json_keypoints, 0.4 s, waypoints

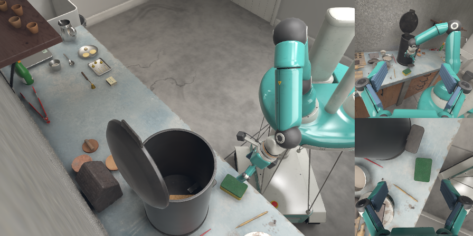R 372 -423 201, -4 -37 -93, -87 46 -14, 96. L 357 102 547, 10 -99 -7, -96 -12 24, 96. Camera 837 -645 1094, -61 -1 -79, 0 100 -1
{"right": {"points": [376.6, -378.7, 312.2, 422.3, -449.9, 209.2, 320.8, -396.2, 192.5]}, "left": {"points": [344.5, 220.8, 555.0, 301.1, 94.9, 560.3, 413.0, 108.7, 532.7]}}

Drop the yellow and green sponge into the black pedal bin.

{"right": {"points": [378.2, -370.9, 194.0, 410.7, -448.7, 90.7, 316.8, -382.2, 76.2]}, "left": {"points": [344.5, 220.7, 554.9, 301.1, 94.8, 560.3, 412.9, 108.5, 532.8]}}
